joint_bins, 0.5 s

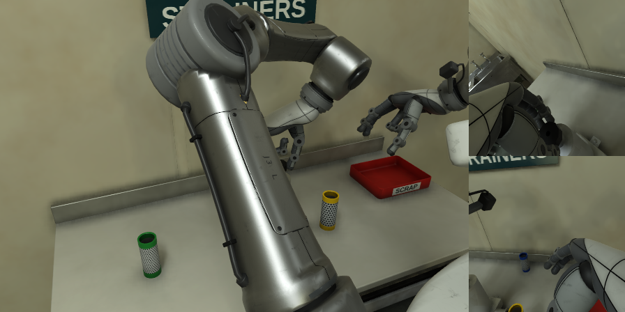R joints 57 95 -15 129 -85 71 -91, 454 -216 226, 17 58 -80, 96 -29 0, 83, tips 10 1 134, 25 100 136, 6 100 135, -11 43 71. L joints 134 33 -102 87 -71 102 -52, 520 -2 194, 0 0 -100, -50 -87 0, 32, tips 15 -26 134, 26 -74 135, 6 -74 136, -11 -44 65. Torso joints 503. Base. Camera -29 402 574, 77 -42 -47, -49 -87 -2

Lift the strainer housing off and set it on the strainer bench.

129 128 128 128 128 128 128 204 128 128 128 128 128 128 128 128 128 128 128 128 143 116 96 107 165 133 152 41 128 128 128 128 128 128 128 128 128 128 126 124 128 128 128 128
